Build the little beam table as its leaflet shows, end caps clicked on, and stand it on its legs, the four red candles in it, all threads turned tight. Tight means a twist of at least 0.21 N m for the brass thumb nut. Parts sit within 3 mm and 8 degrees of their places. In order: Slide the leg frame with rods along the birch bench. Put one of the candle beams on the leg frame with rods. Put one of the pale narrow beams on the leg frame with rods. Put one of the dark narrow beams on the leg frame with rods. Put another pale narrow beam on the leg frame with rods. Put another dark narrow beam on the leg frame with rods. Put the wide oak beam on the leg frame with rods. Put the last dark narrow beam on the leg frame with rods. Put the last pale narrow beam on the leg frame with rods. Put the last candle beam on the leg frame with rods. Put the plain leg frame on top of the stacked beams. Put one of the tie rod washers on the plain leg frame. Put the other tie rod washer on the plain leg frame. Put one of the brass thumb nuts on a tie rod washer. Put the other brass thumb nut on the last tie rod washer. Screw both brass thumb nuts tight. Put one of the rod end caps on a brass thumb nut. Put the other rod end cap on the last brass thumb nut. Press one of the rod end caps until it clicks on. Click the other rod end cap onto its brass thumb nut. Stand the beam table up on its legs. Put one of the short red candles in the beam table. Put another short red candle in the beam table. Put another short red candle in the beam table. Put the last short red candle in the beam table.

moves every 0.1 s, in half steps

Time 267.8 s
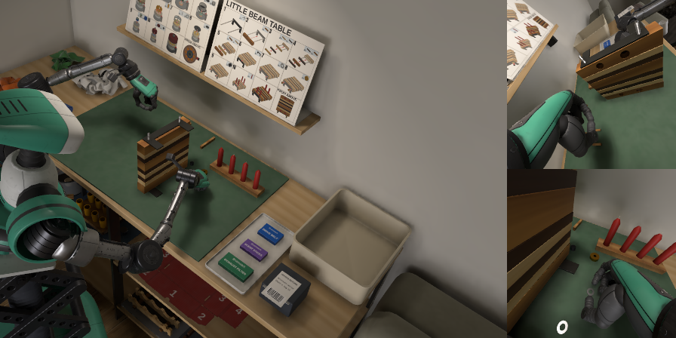C542 R490852604474594522565500576013t517527607i518567608m506544574r490541566l479539560e457817491 L441803653500600500404500527000t517460606i519449607m507456567r490459560l478460555e336786642

R492512502
R490504501
hold
hold
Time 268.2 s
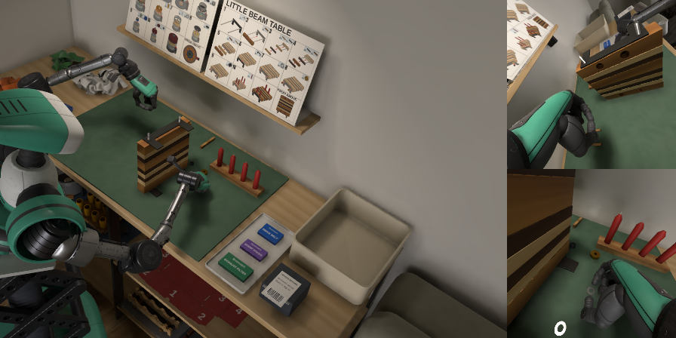C542 R490854604473594522564500577013t518527607i518567608m506544574r490541566l479539560e456818492 L441802653500600500404500527000t517460606i519449607m507456567r490459560l478460555e336786642

Rt499500500
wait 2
R487494502t499505500i500495500
hold
Rt500505500
Ri501495500
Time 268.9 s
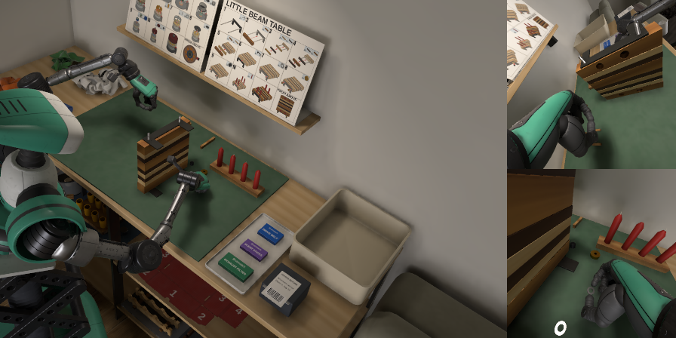C542 R490854604473594522564501577009t518529607i518563608m506544574r490541566l479539560e456818492 L441802653500600500404500527000t517460606i519449607m507456567r490459560l478460555e336786642

Ri501495500
Rt499503500
Rt499504500i500495500
Ri500495500
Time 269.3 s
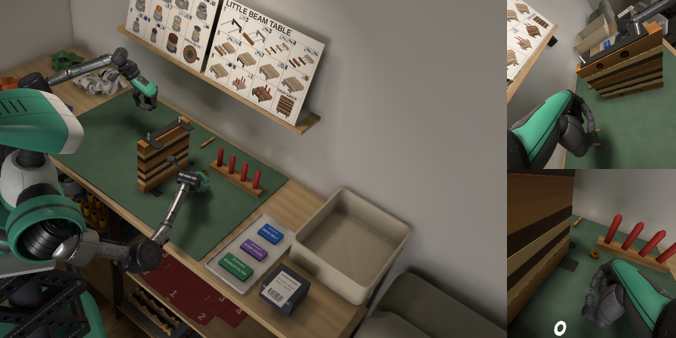C542 R490854604473594522564501577005t518531607i519558608m506544574r490541566l479539560e456818492 L441802653500600500404500527000t517460606i519449607m507456567r490459560l478460555e336786642

Rt499504500i500495500
Rt500501499i501498499
Rt500504497i501496497m500500497r500500497l500500498
hold
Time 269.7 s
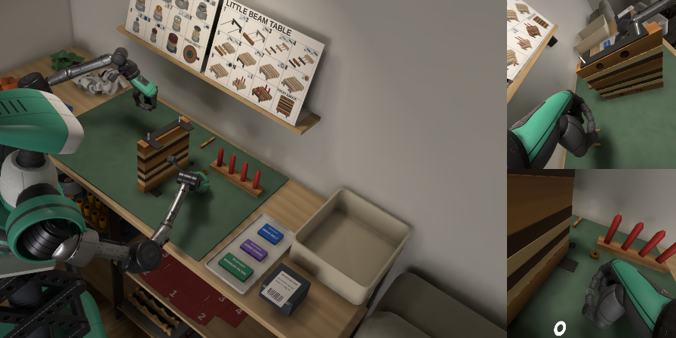C542 R491854604473594522564500577004t519532607i519557608m506544574r490541566l479539560e456818492 L441803653500600500404500527000t517460606i519449607m507456567r490459560l478460555e336786642

Rt499505498i500495498m500500497r500500497l501500497
Rm500500497r500500497l501500497
hold
R487492502m500500497r500500497l500500498
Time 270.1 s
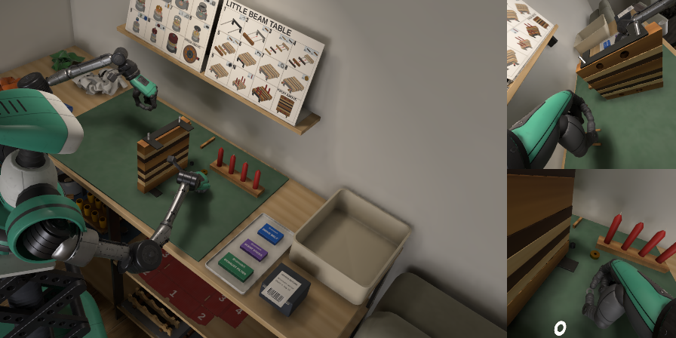C542 R490854604474594522564500577003t518532607i518557609m506544570r490540562l479539556e456818492 L441802653500600500404500527000t517460606i519449607m507456567r490459560l478460555e336786642

R487488502m500500497r500500497l500500498
R487480502
R487470502i501494497m500500497r500501498l500501498
R487458502t500503498i501496497
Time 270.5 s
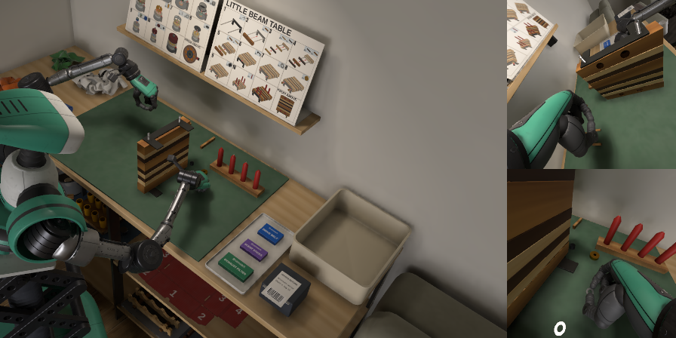C542 R491852604473594522564501577003t518533607i518557609m506544567r490540559l479539554e457818492 L441803653500600500404500527000t517460606i519449607m507456567r490459560l478460555e336786642

R487456502t500502498m500500499l500501500
R487460502m500500501r500501501
R486472501m500500502l500500501
hold
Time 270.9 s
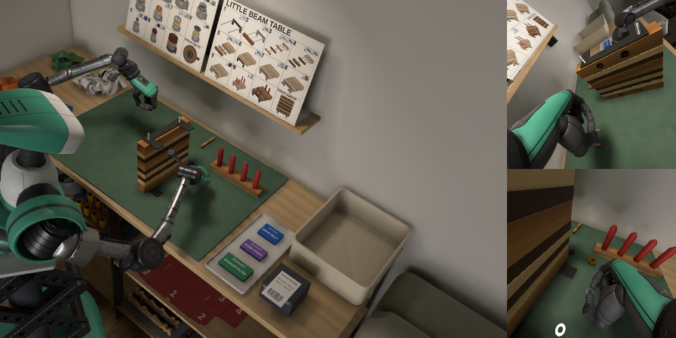C542 R490847604473594522564500577003t518533607i518558608m506544566r490542559l478540554e458816492 L441803653500600500404500527000t517460606i519449607m507456567r490459560l478460555e336786642

hold
hold
R492482493
R499468483
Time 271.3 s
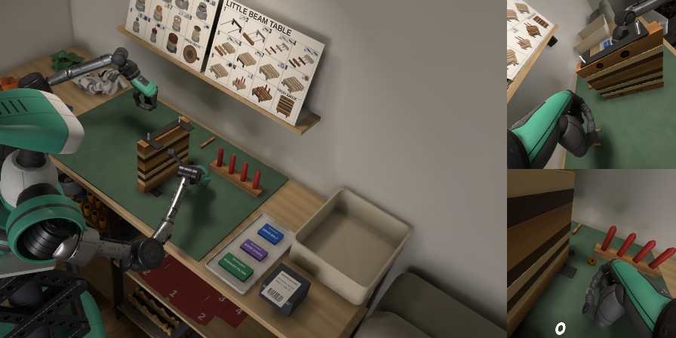C542 R491845604473594522564500577003t518533607i518558608m506544567r490542560l478540554e458816492 L441803653500600500404500527000t517460606i519449607m507456567r490459560l478460555e336786642

R505442468501500498500
R507420460e521462503
R502398462e524452507
R495386469e520448517
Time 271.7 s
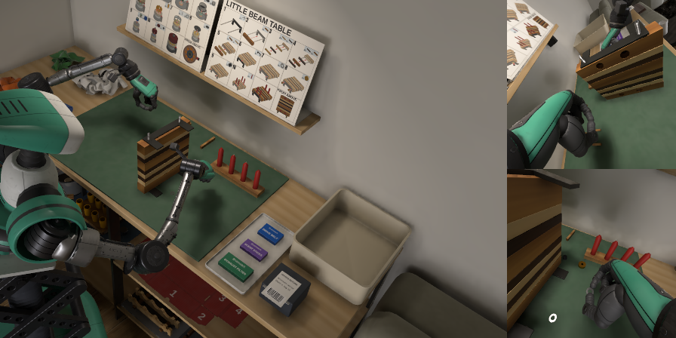C542 R494830596474594522565500576003t518533607i518558608m506544567r490542560l478540554e462811486 L441803653500600500404500527000t517460606i519449607m507456567r490459560l478460555e337786642

R480378486i501495498m500500501e515444534
R471380502500498500500t499503498
R460382520m500500499
R456390535500502500500t499502499m500500499
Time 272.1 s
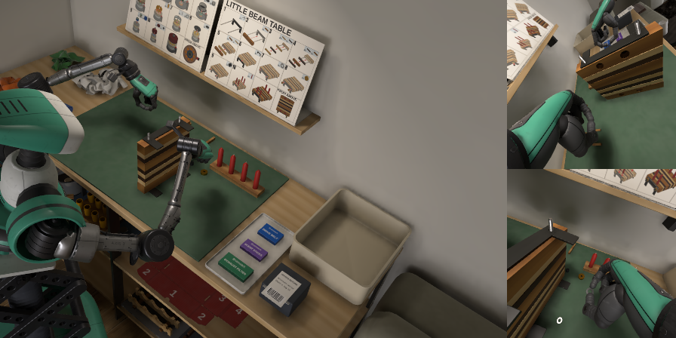C542 R489807598474594522565500576003t518533607i519558609m506544567r490542560l478540554e465801490 L441803653500600500404500527000t517460606i519449607m507456567r490459560l478460555e336786642

R449398551500516500500m501500500
R449408563500534500500m500500501
R451426575498550499500t500502498r500500501l501500501e466418601
R455444580498558499500e456406597
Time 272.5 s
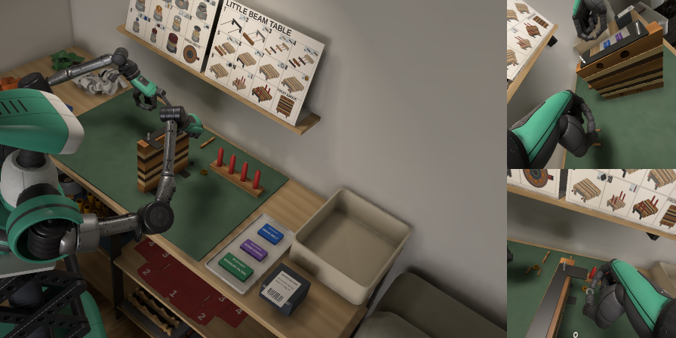C542 R480790612480594528582500558003t518532607i519557609m506544568r490542560l479540555e463788505 L441803653500600500404500527000t517460606i519449607m507456567r490459560l478460555e337786642

R464464576500552500500e451404587
R472478567501540498500e445416577
R480492549501524498500t500503498e449442563
R487498530501514498500r500500499l500500499e457466549 L493502500
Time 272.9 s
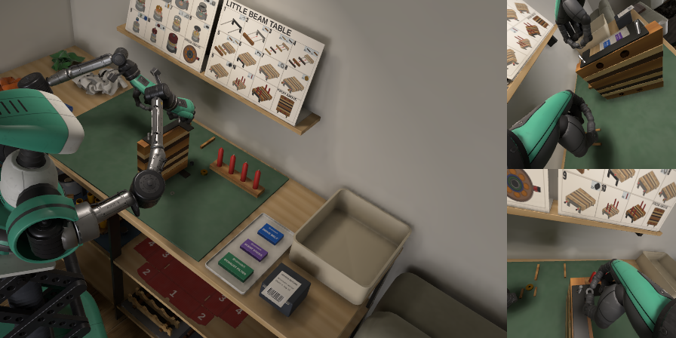C542 R477786625489594531593500536003t518532607i519557609m506544568r490542561l479540555e455772517 L441803653500600500404500527000t517460606i519449607m507456567r490459560l478460555e337786642

R493500512m500500499
Rt500502498
Rm501500500
Rm500500501l500500501
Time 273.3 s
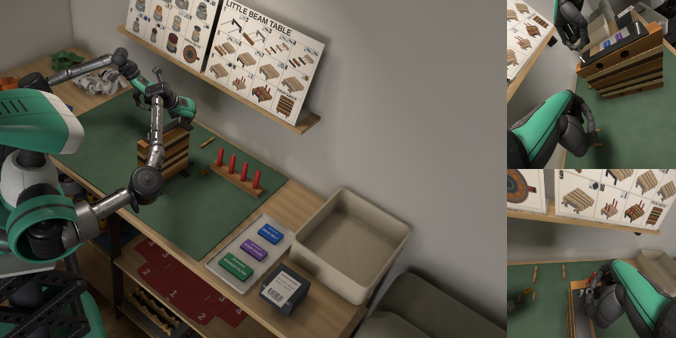C542 R478786626489594532594500533003t518532607i519557609m507544567r490542560l479540554e453770518 L441803653500600500404500527000t517460606i519449607m507456567r490459560l478460555e336786642

Rr500500501
hold
hold
R483498501
R481498505
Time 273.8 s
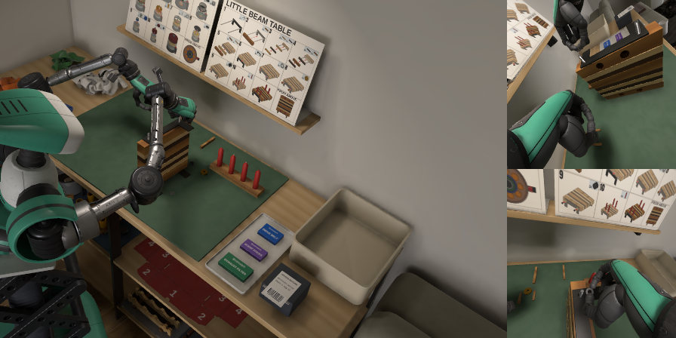C542 R478786626489594532594500533003t518532607i519557609m506544568r490542561l478540555e453770518 L441803653500600500404500527000t517460606i519449607m507456567r490459560l478460555e336786642

R477500507e475490527
R476500509e474486524
R476498509e472486528
R474500508e471494529
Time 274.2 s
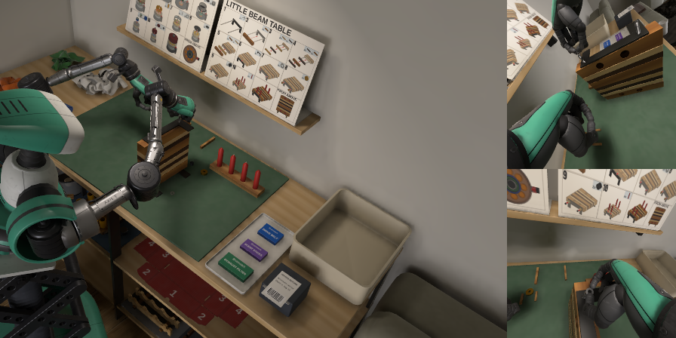C542 R477786628489594532594500533003t518532607i519557609m506544568r490542561l478540555e452767519 L441803653500600500404500527000t517460606i519449607m507456567r490459560l478460555e336786642

R476502505e475496522
R478506501500494500500e478500522
R482506499e480502518
R480508498e482504519
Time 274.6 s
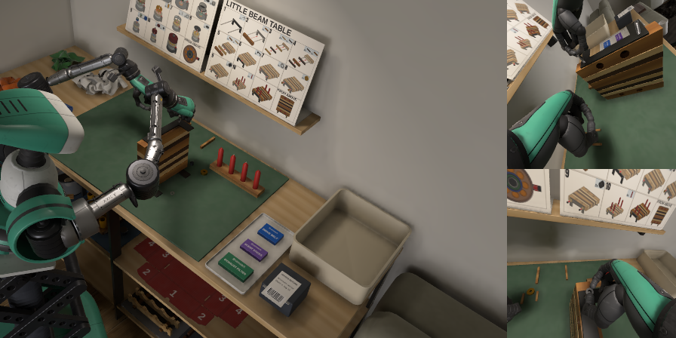C542 R477788629489594532594500534003t518532607i519557609m506544568r490542561l478540555e451765519 L441803653500600500404500527000t517460606i519449607m507456567r490459560l478460555e336786642

R479510497e482506522
R479510497e482508522
Re482508519
R478506498
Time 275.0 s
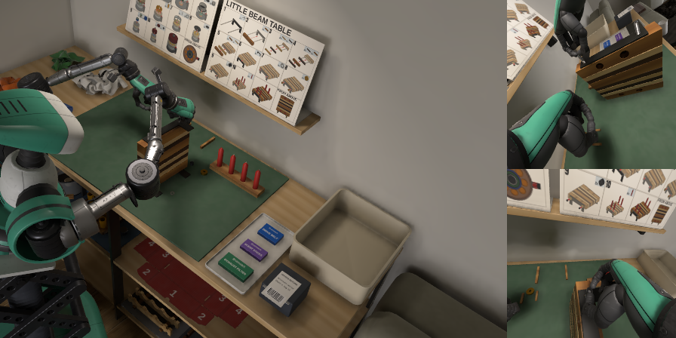C542 R477789629489594532594500534003t518533606i519557609m506544568r490542561l478540555e452764519 L441803653500600500404500527000t517460606i519449607m507456567r490459560l478460555e336786642

hold
hold
hold
R479504499
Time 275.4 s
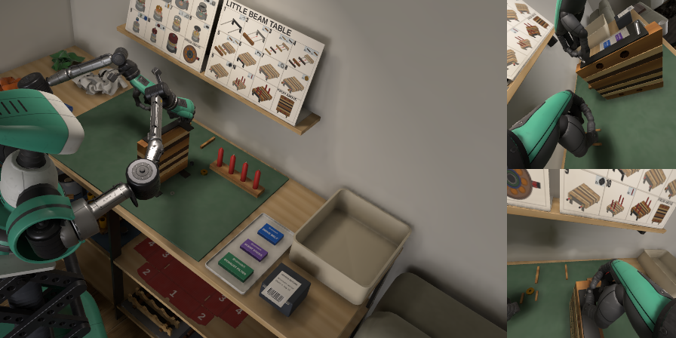C542 R477789629489594532594500533003t518533607i519557609m506544568r490542561l478540555e452763518 L441803653500600500404500527000t517460606i519449607m507456567r490459560l478460555e336786642

R480508498t500503499i501495497m500500499r500500499l500500499
R480516498e483508520
R480522498500496500500m500500498r499500498l500501498e484506519
R482520499t499503498e484510519
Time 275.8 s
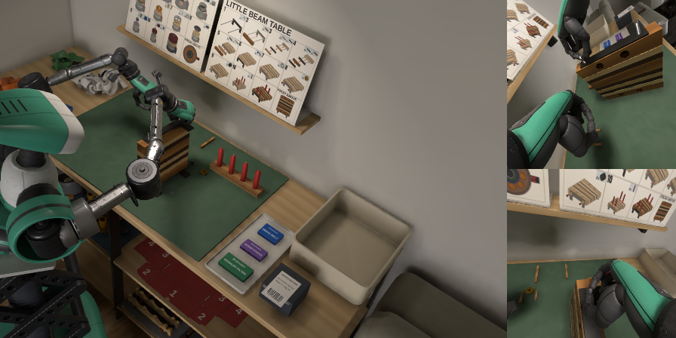C542 R477791629489594532594500533003t518532608i519556608m506544566r490542559l478541554e453762518 L441803653500600500404500527000t517460606i519449607m507456567r490459560l478460555e336786642

R481522496i500496498e486516524
R481520496e486518524
R483512497t499502498i500497498e483512525
Rt500501499i501499499
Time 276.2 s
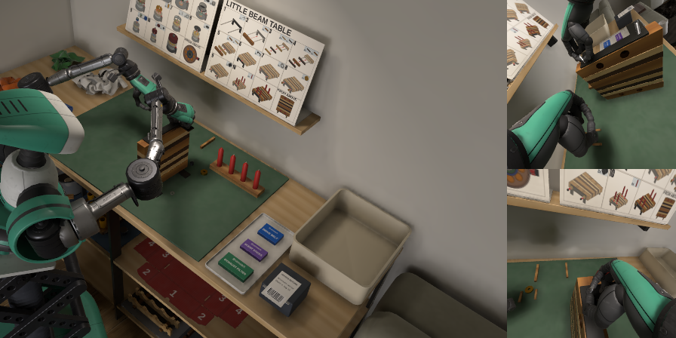C542 R477794629489594532594500534003t518532607i518557608m506544566r490542559l478541553e453762517 L441803653500600500404500527000t517460606i519449607m507456567r490459560l478460555e336786642

Rt500499500i501500500
Rt500498500i500501500
Rt500497500i500502500
Rt500497501i499503500
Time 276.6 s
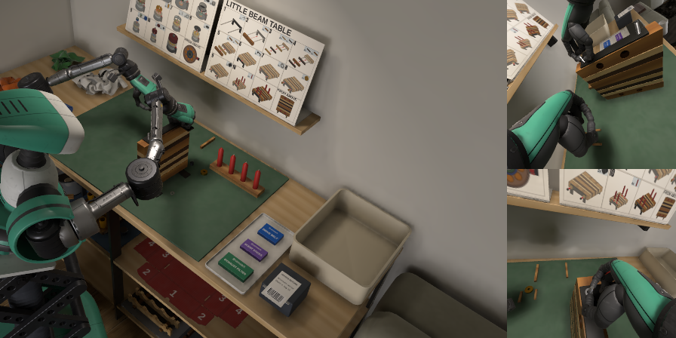C542 R477794629489594532594500534006t518531607i519558608m506544566r490542559l478541553e453761517 L441803653500600500404500527000t517460606i519449607m507456567r490459560l478460555e336786642

Rt500494502i500507500m500500501r500500501l500500501
Rt499495501i499506500m500500505r500500503
R481504496t499495500m500500506r500500504l500500502
Rt498497499m500500506l501498503
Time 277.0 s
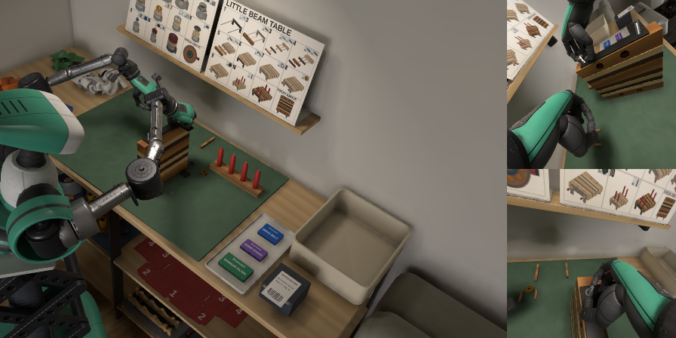C542 R477794629489594532594500534013t518526607i518564608m506544571r490541562l478541555e453761517 L441803653500600500404500527000t517460606i519449607m507456567r490459560l478460555e336786642

Rl501498503
Rt499499499m500500502r500500502l501499503
Rt500502500r500499503l501500503
Ri500497499
Rt500504499i500496498m500500497r500500498l500500498
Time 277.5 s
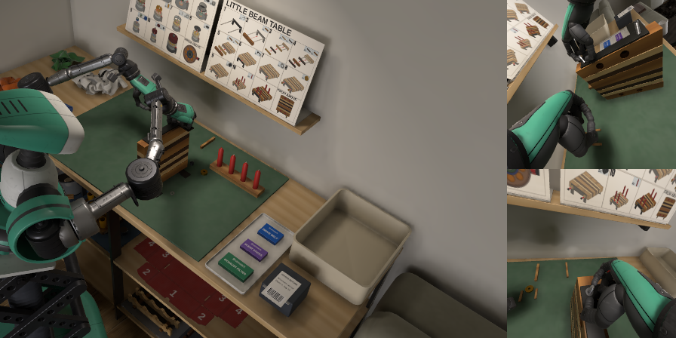C542 R476794629489594532594500534012t517527606i518564608m506544573r490541565l479539559e453761517 L441803653500600500404500527000t517460606i519449607m507456567r490459560l478460555e336786642

Rt500503499l500500497
R483494497i500502500m500500501r500499501l500500501
R483480497t500501501m500500502l500500502
R480464498
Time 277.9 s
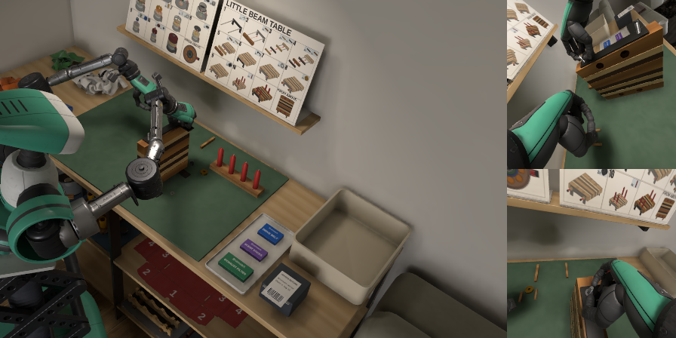C542 R477793629489594532594500534009t517530605i518563607m506544573r490540565l479539559e453761517 L441803653500600500404500527000t517460606i519449607m507456567r490459560l478460555e336786642

R477454496m500500501r500500501l500500501
R481454482498490499500t500498500i499502500m500500501e483490513
R491464460498482499500i499502501e508494482
R506476434500466500500t500498500e537504452
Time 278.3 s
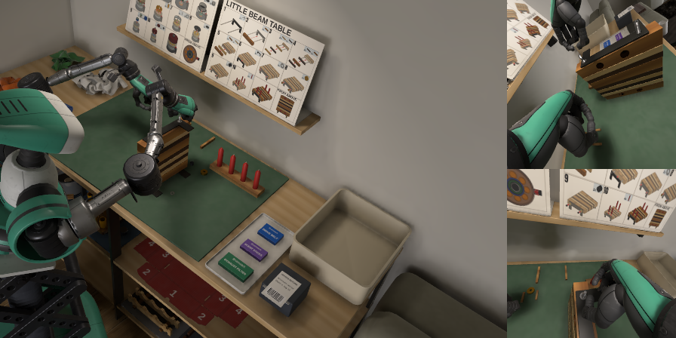C542 R477784626488594531593500537011t517528606i517566607m506544574r490540566l478539559e453755514 L441803653500600500404500527000t517460606i519449607m507456567r490459560l478460555e336786642

R518484415502442501500
R524492412502426501500
R523510425500420500500
R516532442500422500500
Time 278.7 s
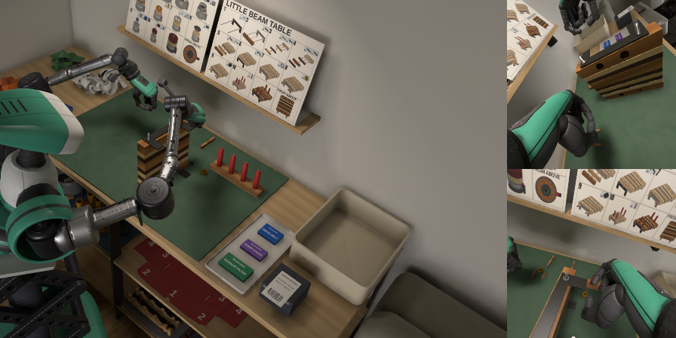C542 R483782610475594524569500572012t517528606i517566608m506544574r490540566l478539559e465761496 L441803653500600500404500527000t517460606i519449607m507456567r490459560l478460555e336786642

R506554455500428500500
R496580460501440498500
R484600465501458498500e505570512
R474616469501474498500
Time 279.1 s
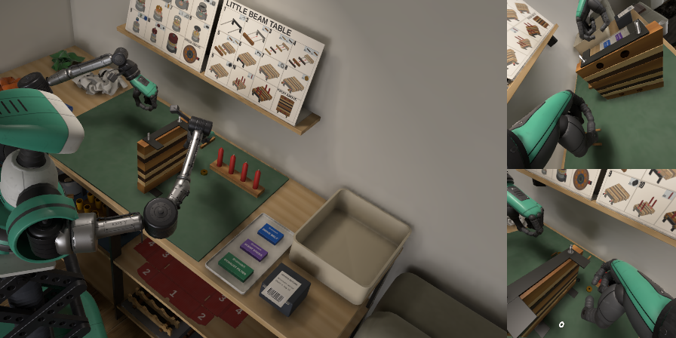C542 R488797602468594513538500593012t517528606i517566608m506544574r490540566l478539559e469774490 L441803653500600500404500527000t517460606i519449607m507456567r490459560l478460555e336786642

R469620474501488498500
R464624479499496497500
R460624481
R459622483498500499500e490562508
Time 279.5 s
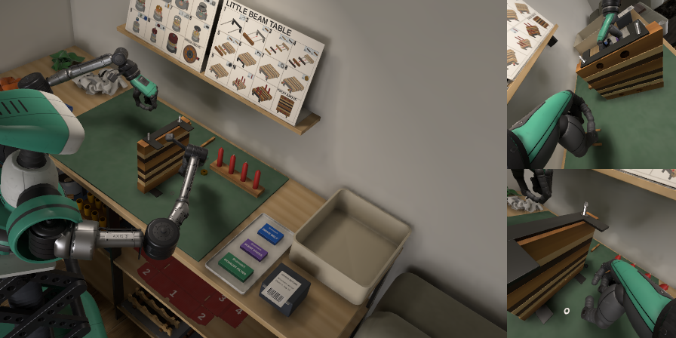C542 R484822597468594512534500594012t517528606i517566608m506544574r490540566l478539559e470787483 L441803653500600500404500527000t517460606i519449607m507456567r490459560l478460555e336786642

R459620483e488558509
R461608484e486554512
R464592486500500500500e484552519
R471570490e486542524
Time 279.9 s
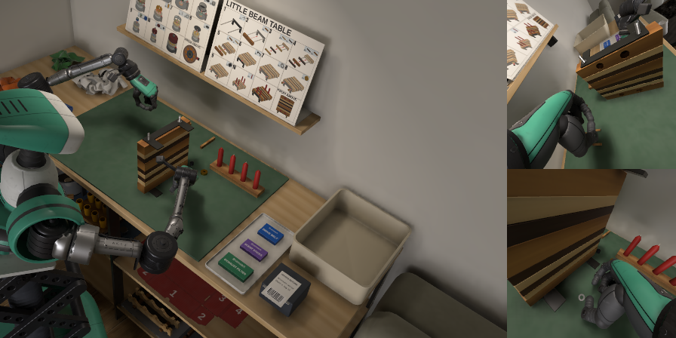C542 R477844595467594512534500594012t517528606i517566608m506544574r490540566l478539559e469796479 L441803653500600500404500527000t517460606i519449607m507456567r490459560l478460555e336786642

R479548492
R487526495
hold
hold
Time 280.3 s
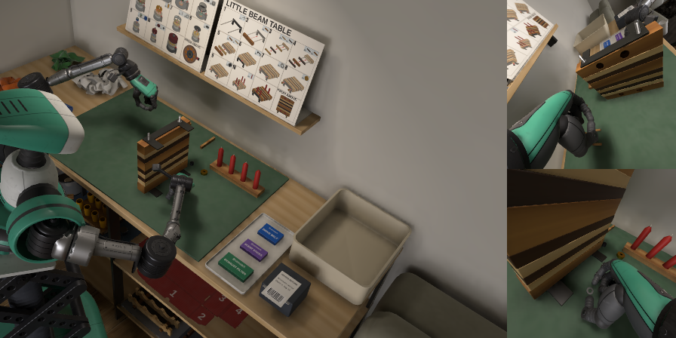C542 R474851594467594512534500594012t517528606i517566608m506544574r490540566l478539559e468799478 L441803653500600500404500527000t517460606i519449607m507456567r490459560l478460555e336786642

hold
R498504503
R499512506
R497518505
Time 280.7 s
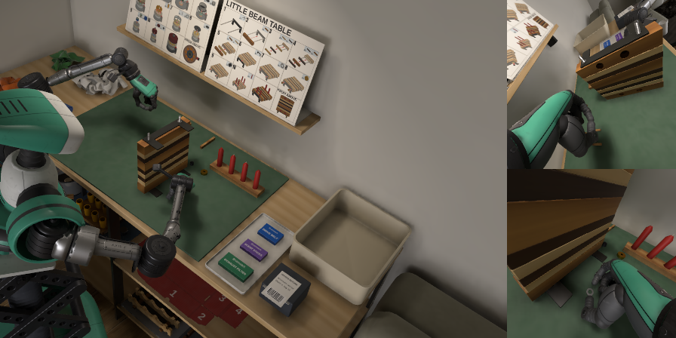C542 R475852595467594512534500594012t517528606i517566608m506544574r490540566l478539559e468799479 L441803653500600500404500527000t517460606i519449607m507456567r490459560l478460555e336786642

R497520501499502497500
R496514500
R497510498
hold
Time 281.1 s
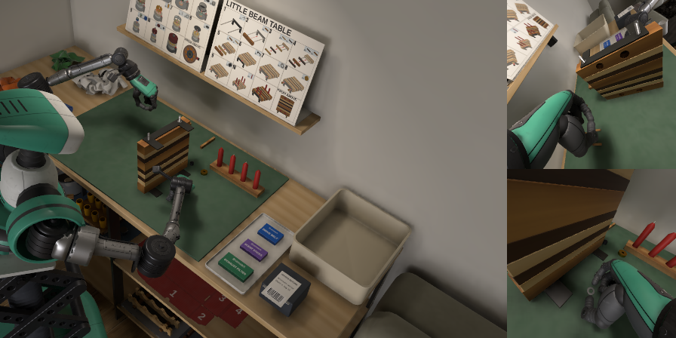C542 R475854595468594512535500594012t517528606i517566608m506544574r490540566l478539559e468800480 L441803653500600500404500527000t517460606i519449607m507456567r490459560l478460555e336786642

Ri500501500
hold
hold
Rt500505500i500495500
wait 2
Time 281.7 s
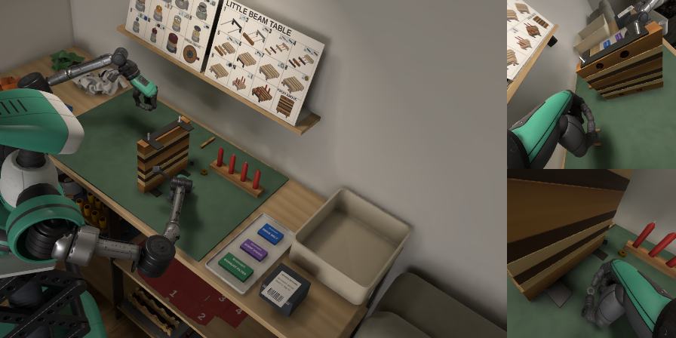C542 R475854595468594512535500594008t518530606i518563608m506544574r490540566l478539559e468800480 L441803653500600500404500527000t517460606i519449607m507456567r490459560l478460555e336786642

R495504497i501495500
Ri501495500
Rt500502500i501495500
Rt500503500i501495500
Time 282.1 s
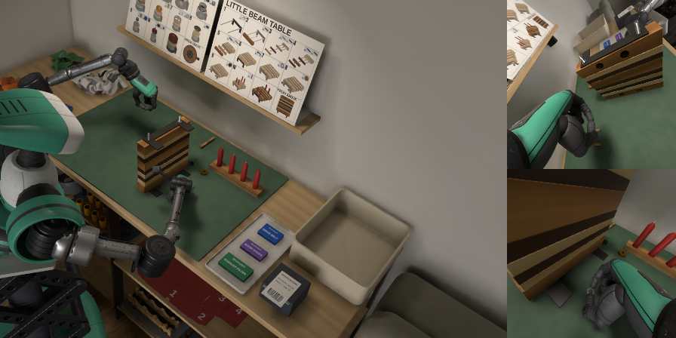C542 R475854595468594512535500594004t518532606i519558608m506544574r490540566l478539559e468800480 L441803653500600500404500527000t517460606i519449607m507456567r490459560l478460555e336786642

Rt500504500i500495500
Rt499500500i500499499
Rt500503498i500497497m500500498r500501498l501500499
Rm500500497r500500497l501500497
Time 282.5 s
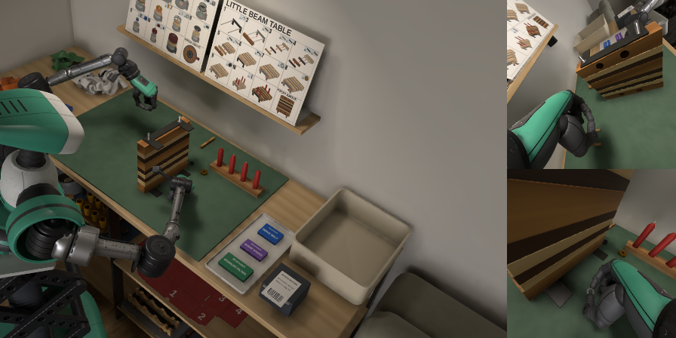C542 R475854595468594512535500594004t518532606i518558608m506544573r490540565l479539559e468800480 L441803653500600500404500527000t517460606i519449607m507456567r490459560l478460555e336786642

Rt500504498i500495498m500500497
R497502498i501495498m500500497r500500497
R497500498m500500497r500500497l501500498
R497496498
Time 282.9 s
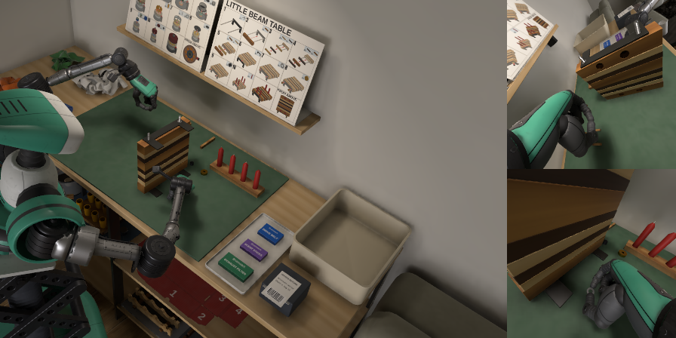C542 R475854595468594512535500594003t518533606i518558608m507544569r490540562l479539556e468800480 L441803653500600500404500527000t517460606i519449607m507456567r490459560l478460555e336786642

R497488498m500500497r500500497l500500498
R495478497t500502499i501496498m500500497r500501498l500501498
R495468497t500501499
R495466497m500501500l500501500
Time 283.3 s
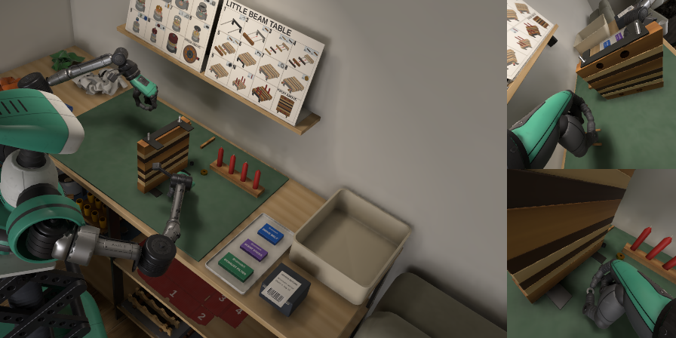C542 R475849595468594512535500594003t518533606i519558608m507544566r490541559l479540554e468799479 L441803653500600500404500527000t517460606i519449607m507456567r490459560l478460555e336786642

R497470498m500500501r500501500
R497480498r500501501
hold
hold
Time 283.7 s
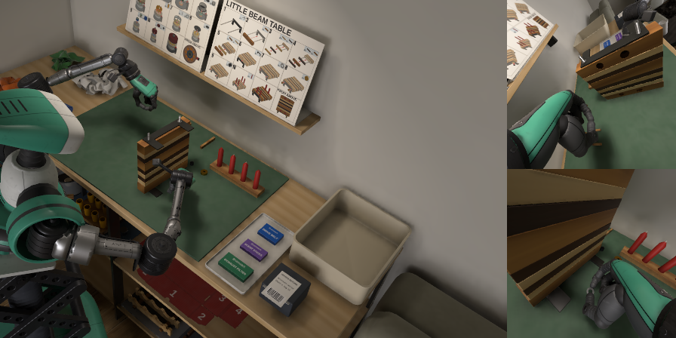C542 R475846595468594512535500594003t518533606i519558608m507544567r490542560l478541554e468797479 L441803653500600500404500527000t517460606i519449607m507456567r490459560l478460555e336786642

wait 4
R497502498
hold
hold
hold
R496486495
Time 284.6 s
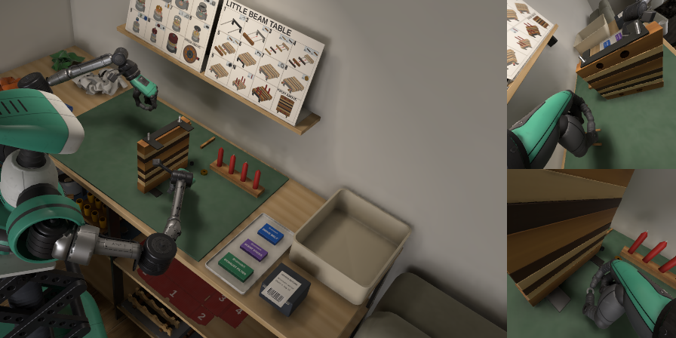C542 R475846596468594512535500594003t518533606i519558608m507544567r490542560l478541554e468797479 L441803653500600500404500527000t517460606i519449607m507456567r490459560l478460555e336786642

R497468494
R501438491e502478524
R502414489e504466525
R502390489e504460525
